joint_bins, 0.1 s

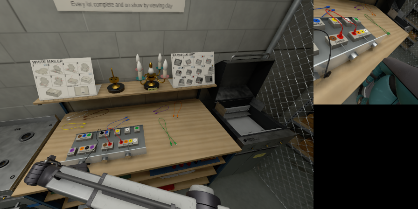R joints -64 89 159 -24 -106 137, 393 509 112, 7 18 -98, 27 -95 -16, 7, tips 15 29 122, 15 66 123, 6 36 86, -8 32 78, -18 32 71. Torso joints 692. Base. Camera 37 153 825, 77 -18 -61, -23 -97 0

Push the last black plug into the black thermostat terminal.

126 122 112 109 136 120 19 128 128 128 128 128 128 128 128 128 128 128 128 128 128 128 128 128 128 128
